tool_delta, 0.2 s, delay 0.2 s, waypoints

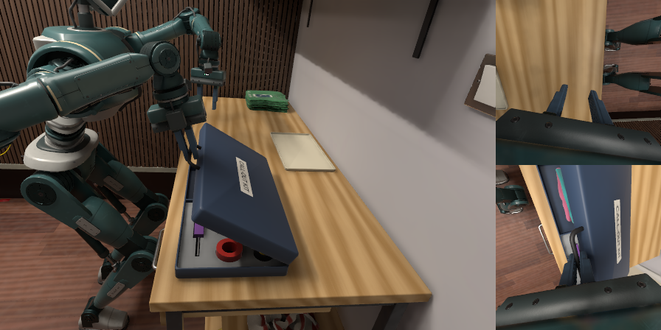R -102 307 605, 28 96 2, 96 -28 11, 8. L -116 325 1027, -1 100 -10, -99 0 16, 40. Base. Camera 474, 4 47 88, 100 -8 0

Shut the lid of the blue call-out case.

R502445564514501501492 L501500500 B500500500
